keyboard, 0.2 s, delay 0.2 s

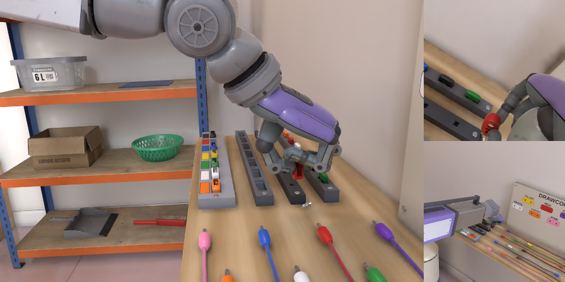R 103 167 401, -1 98 19, 100 1 1, 0, tips 17 37 103, 19 61 104, 7 34 78, -8 29 71, -17 31 64. Base. Camera 212, -1 28 96, 100 5 0

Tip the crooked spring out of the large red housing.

> a11 r2 w27 k7 q1 index 1 -2 -1 middle 0 0 -2 ring 0 0 -2 little 1 1 -2
